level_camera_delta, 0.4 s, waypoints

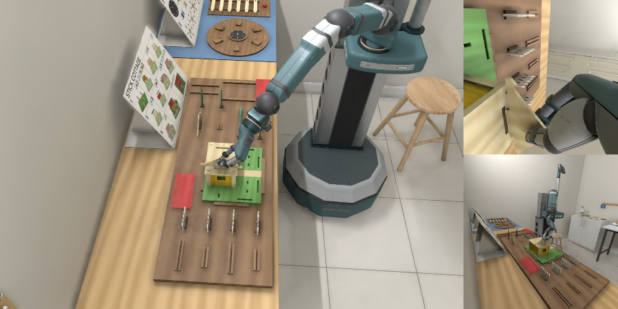R -23 1099 907, -76 65 2, 1 5 -100, 0, tips 15 40 124, 20 54 125, 5 54 125. Base. Camera 1258, 1 76 65, 100 -1 0

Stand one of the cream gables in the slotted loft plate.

R500503502500500500501t500510496i500493498m500496498 B500500500
